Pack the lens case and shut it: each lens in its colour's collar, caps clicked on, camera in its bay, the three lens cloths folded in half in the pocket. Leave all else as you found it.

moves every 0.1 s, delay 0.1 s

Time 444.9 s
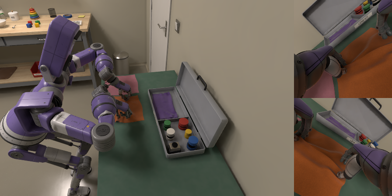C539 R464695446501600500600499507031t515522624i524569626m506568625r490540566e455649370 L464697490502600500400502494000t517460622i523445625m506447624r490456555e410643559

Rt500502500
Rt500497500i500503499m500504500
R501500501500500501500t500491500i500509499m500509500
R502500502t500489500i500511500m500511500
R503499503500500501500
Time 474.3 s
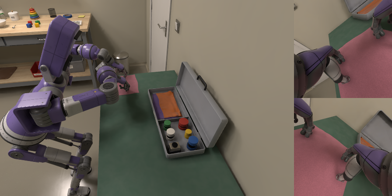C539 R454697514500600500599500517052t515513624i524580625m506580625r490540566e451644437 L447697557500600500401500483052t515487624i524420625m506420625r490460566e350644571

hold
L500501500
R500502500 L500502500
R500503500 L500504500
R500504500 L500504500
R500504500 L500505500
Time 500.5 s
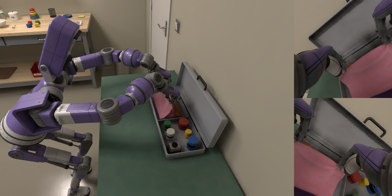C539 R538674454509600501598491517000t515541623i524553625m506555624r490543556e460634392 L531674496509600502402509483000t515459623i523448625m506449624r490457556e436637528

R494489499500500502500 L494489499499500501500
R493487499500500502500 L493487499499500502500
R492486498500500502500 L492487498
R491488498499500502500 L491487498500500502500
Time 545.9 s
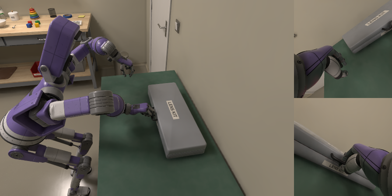C539 R507689441565576500576435499000t515544622i523552625m506550624r490543556e455617387 L467666515500600500401500483017t515469624i524437625m506437625r490460566e394635567

Rt501503499i500498499m500498499
Ri499498499
Rt501506498i499496499m500497499
Rt501509497i499495499m500496498
Rt501511495i499494497m500494497
Rt502513495i498492497
R500500500t502514494i498492497m499493496
Rt501510496i498495498m499496497r500499501
R500499500t500498499i500502499m499504499r500499505
Rt500487502i502511501m500512502r500498508
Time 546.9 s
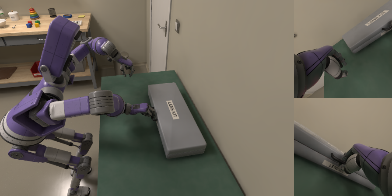C539 R507689441565576500576435500000t516545622i523552625m506551624r490542556e455617387 L467666515500600500401500483017t515469624i524437625m506437625r490460566e394635567

R499498500t500485502i501511501m500512502r500500507
R499498500i500508501r500499505
R500497500t499495501r500499503
Rm500505501
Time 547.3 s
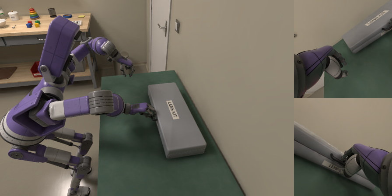C539 R507688441565576500576435499017t515530624i524563626m506560625r490541565e454616387 L467666515500600500401500483017t515469624i524437625m506437625r490460566e394635567

Rm500505501
Rm500506501
hold
Rm501507502
hold
Rm501508503
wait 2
R500498501m501508502
R499496501e499500496
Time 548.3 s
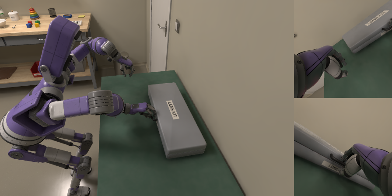C539 R506688440565576500576435499018t515530625i524563626m506562625r490540566e454616387 L467665515500600500401500483017t515469624i524437625m506437625r490460566e394635567

R498495501m500508502e499501494
R498495500e499501494
R497495500m500503501e499500495
R496496500m500497500e500502494
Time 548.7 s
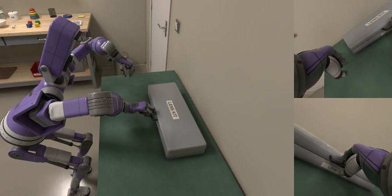C539 R505686441566576500576434499022t515530625i524563626m507570627r490540566e454616385 L467665515500600500401500483017t515469624i524437625m506437625r490460566e394635567

R496496500m500494499e499500495
R496496500e499499496
R496496500500500501500m500497499e499501494
R496495500e499501494
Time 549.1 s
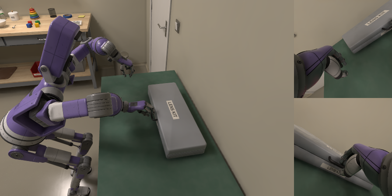C539 R504684441565576500576435500019t515530625i524563626m507564626r490540566e454616383 L467666516500600500401500483017t515469624i524437625m506437625r490460566e394636567

R496496500e499500496
R496495500e499500496
R497495500e499500495
R496495499e499501495
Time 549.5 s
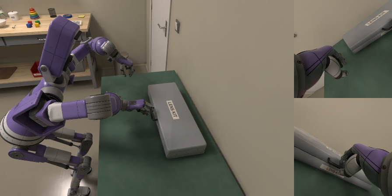C539 R502682441565576500576435499019t515530625i524563626m507564626r490540566e453616381 L467665516500600500401500483017t515469624i524437625m506437625r490460566e394635567

R496495500e499501496
R496495500e500504494
R498498500500500501500e500504495
Re500503496
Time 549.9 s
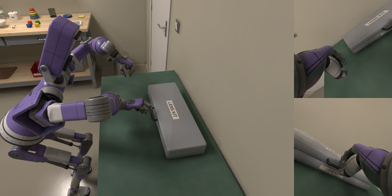C539 R500680441565576500576435499019t515530625i524563626m507564626r490540566e453617379 L467665516500600500401500483017t515469624i524437625m506437625r490460566e394635567

R500500500
hold
hold
hold
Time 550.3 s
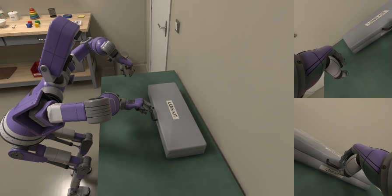C539 R500680441564577500577436499019t515530625i524563626m507564626r490540566e453618378 L467666515500600500401500483017t515469624i524437625m506437625r490460566e394635567

R498497498500500502500t500498500i500503500m500503500 L499499500t500503500i500497500m500497500
R495492495500499505500t500492500i500508500m500508500e494499486 Lt500509500i500491500m500491500
R492487493500499507500t500487500i500513500m500513500e491499476 L497498501t500514500i500487500m500486500
R490486491499499509500t500484500i500516500m500516500e489500473 L497497501t500517500i500484500m500484500
R489485491499499510500t500483500i500517500m500517500e489503473 L496497501t500517500i500483500m500483500
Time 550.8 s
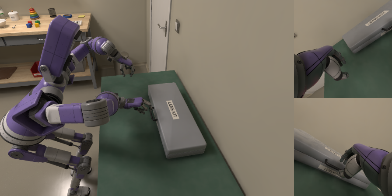C539 R498677439560580500580440500034t515522625i524571626m507572626r490540566e451617373 L467665516500600500401500483034t515478625i524428625m506428625r490460566e394635567

R489485491500498509500t500482500i500517500m500517500e488503473 L497497501t500517500i500483500m500483500
R489485490500498509500t500482499i500517499m500517499e488505475 L497497501t500517500i500485500m500483500
R488486489500498509500t501483498i499516499m500517499e487505476 L497497501t500517499i500486500m500483500
R488486488500499509500t500488498i499511498m500512499e488506478 L496496501t500512498i500490499m500488500
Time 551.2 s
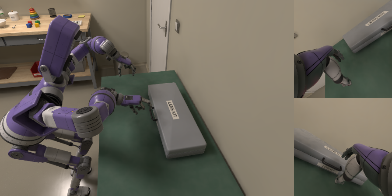C539 R493671435549587501587451502079t515500625i524594626m507594626r490540566e446619362 L465664516500600500401500483078t515500625i524406626m506406625r490460566e393635568

R489488488500499509500t500493499e489508479 L496497501i500493499
R489489488500498509500i500501500e489510481 L497497501
R489490486499498509500e488509480 L497497501
R489490486499498508500e489509483 L497497501t500501500
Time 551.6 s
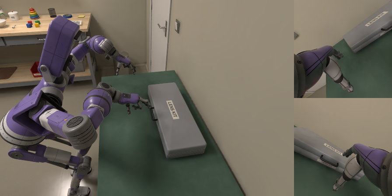C539 R488666430537593502593463504096t515487623i523603625m507606625r490540566e441622353 L464663517500600500401500483096t515511623i524396625m506394625r490460566e391634568

R489490486500499508500e489508484 L497497501
R490492487500499507500e490508486 L497497501
R491493488499499506500e491504489 L497497501
R493494490499499505500e492502491 L498498501
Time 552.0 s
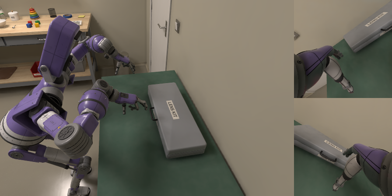C539 R483663425527596502596473506096t515488623i523606624m507606625r490540566e437625346 L463661517500600500401500483096t515513623i524394624m506394625r490460566e390634568

R494495493500499504500
R497497496 L499500500
hold
R500500500
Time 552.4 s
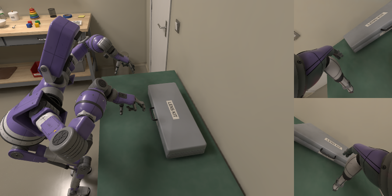C539 R481661422521598502597479508096t515488623i523606624m507606625r490540566e434626344 L462661517500600500401500483096t515512623i524394624m506394625r490460566e390634569

hold
hold
hold
hold
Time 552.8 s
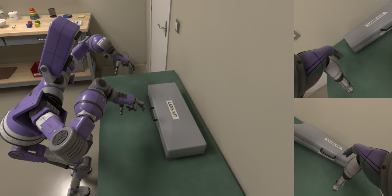C539 R481661422521598502597479508096t515488623i523606624m507606625r490540566e434626344 L462661517500600500401500483096t515512623i524394624m506394625r490460566e390634569

hold
hold
hold
